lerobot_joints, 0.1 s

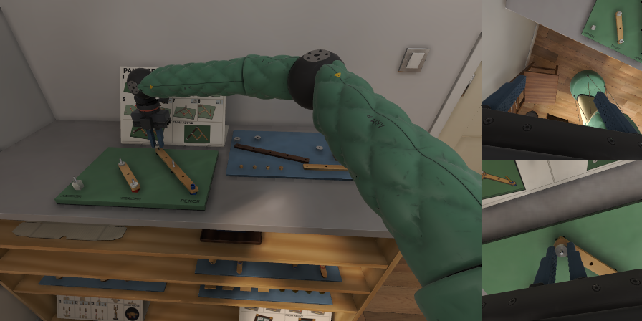R joints 102 2 -105 68 -74 81 75, 867 209 62, 0 0 -100, -20 -98 0, 18. L joints 169 67 -134 101 122 -116 30, 548 543 485, 0 0 -100, 0 -100 0, 110. Torso joints 538. Base. Head -6 34. Camera 150 -3 466, 82 -10 -57, -11 -99 1
{"right_j1.pos": 101.9, "right_j2.pos": 1.6, "right_j3.pos": -104.6, "right_j4.pos": 67.6, "right_j5.pos": -73.8, "right_j6.pos": 81.5, "right_j7.pos": 74.9, "right_grip.pos": 16, "left_j1.pos": 169.0, "left_j2.pos": 67.1, "left_j3.pos": -133.6, "left_j4.pos": 101.2, "left_j5.pos": 121.5, "left_j6.pos": -115.9, "left_j7.pos": 30.2, "left_grip.pos": 100, "t1.pos": 538.4, "forward.pos": 0.0, "left.pos": 0.0, "turn_left.pos": 0.0, "pan.pos": -6.4, "tilt.pos": 34.1}

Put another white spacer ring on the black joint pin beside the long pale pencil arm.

{"right_j1.pos": 101.6, "right_j2.pos": 1.6, "right_j3.pos": -104.8, "right_j4.pos": 67.6, "right_j5.pos": -74.0, "right_j6.pos": 81.1, "right_j7.pos": 74.9, "right_grip.pos": 0, "left_j1.pos": 169.0, "left_j2.pos": 67.1, "left_j3.pos": -133.6, "left_j4.pos": 101.2, "left_j5.pos": 121.5, "left_j6.pos": -115.9, "left_j7.pos": 30.2, "left_grip.pos": 100, "t1.pos": 538.4, "forward.pos": 0.0, "left.pos": 0.0, "turn_left.pos": 0.0, "pan.pos": -6.4, "tilt.pos": 34.1}
